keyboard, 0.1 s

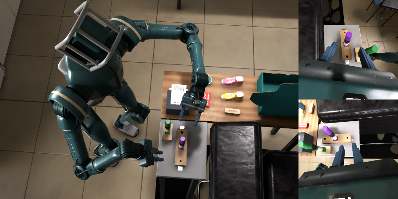R 2 1682 469, 65 76 6, 10 0 -99, 22. L 136 1686 638, -24 72 -65, -94 1 35, 62. Base. Camera 2691, -3 91 41, 100 3 0

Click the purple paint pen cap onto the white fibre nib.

L> d1 r3 w4 z8
